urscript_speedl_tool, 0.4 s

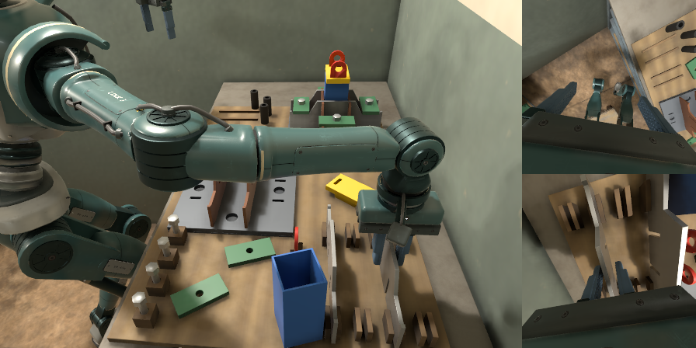R 181 472 393, 1 100 -1, -99 1 11, 24. L -302 282 1076, 0 100 0, 68 0 -73, 110. Base. Camera 549, -3 60 80, 100 5 0

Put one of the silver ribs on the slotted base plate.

speedl(in_tool([-0.001, 0.000, 0.002, 0.00, 0.00, 0.00]), a=5) # right
rq_move(255) # right
speedl(in_tool([0.000, 0.000, 0.000, 0.00, 0.00, 0.00]), a=5) # left
rq_move(0) # left
set_base([0.000, 0.000, 0.000])
